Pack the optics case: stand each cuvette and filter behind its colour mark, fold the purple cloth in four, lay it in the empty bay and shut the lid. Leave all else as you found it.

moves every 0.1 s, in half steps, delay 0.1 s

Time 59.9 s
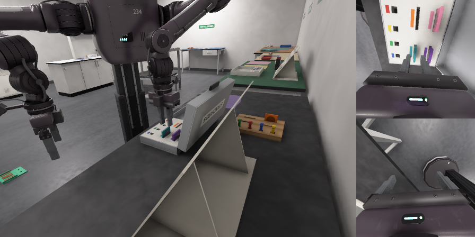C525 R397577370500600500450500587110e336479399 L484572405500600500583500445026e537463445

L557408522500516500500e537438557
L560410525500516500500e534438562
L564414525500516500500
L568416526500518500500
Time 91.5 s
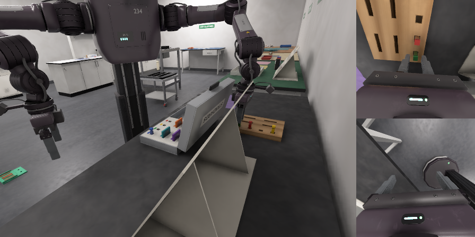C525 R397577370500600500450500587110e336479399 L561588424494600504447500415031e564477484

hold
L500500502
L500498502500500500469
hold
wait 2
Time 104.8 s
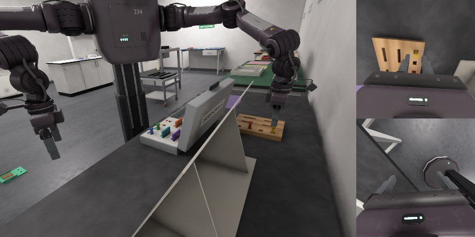C525 R397577370500600500450500587110e336479399 L589583406500600500447500415031e557481467

L497524504
L498514502
L500506502
hold
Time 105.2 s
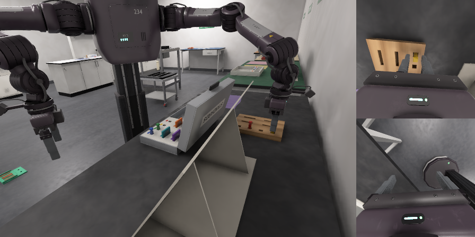C525 R397577370500600500450500587110e336479399 L589588406500600500447500415031e556484465

hold
L499500504500500500469
hold
hold
hold
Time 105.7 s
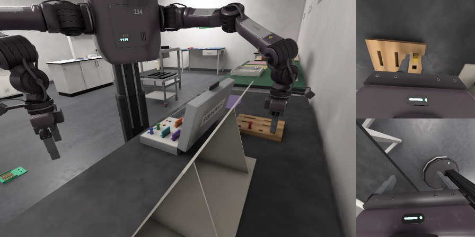C525 R397577370500600500450500587110e336479399 L589589406500600500447500415031e556484465

hold
hold
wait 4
L498496502
hold
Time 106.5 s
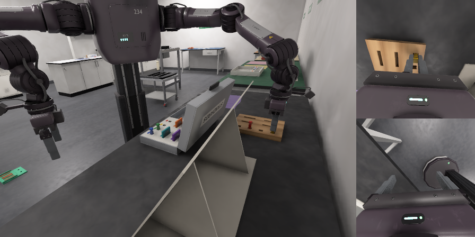C525 R397577370500600500450500587110e336479399 L589589406500600500447500415012e556484465

hold
hold
L499486504
L499472504
L499448504
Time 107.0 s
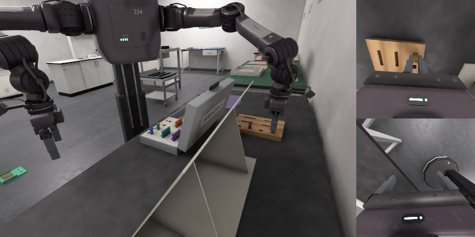C525 R397577370500600500450500587110e336479399 L589586406500600500447500415012e557482466

L495428503
L487412503500496502500
L473406505500490502500
L451410508500482500500
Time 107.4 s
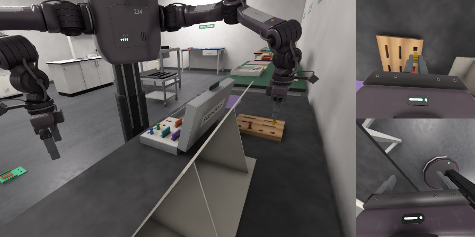C525 R398577370500600500450500587110e336479399 L588573406500600500448500415012e559475470

L432420511502474500500
L426424511502470500500e501456523
L424426511500470500500e494442517
L422428513500468502500e491442514
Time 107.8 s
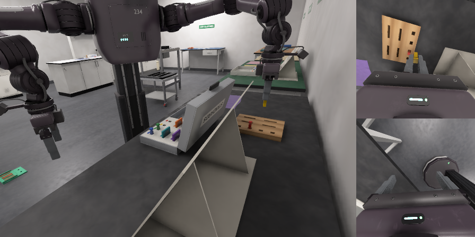C525 R397577370500600500450500587110e336479399 L575554408500600500464500407012e561466478

L423430515502466502500e487444512
L425432515502464500500e484444509
L423438517500464500500e482446509
L425448517500464502500e482456509
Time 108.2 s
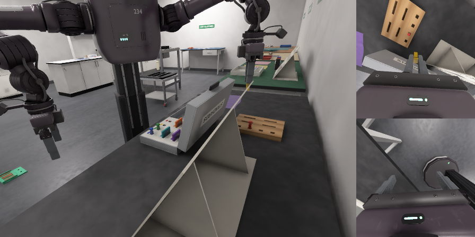C525 R397577370500600500450500587110e336479399 L558539410501600500489500401012e559452483

L427456518502464502500e483464505
L427466520502464500500e484468501
L425474519500464500500e484470499
L423488519500462502500e486476497
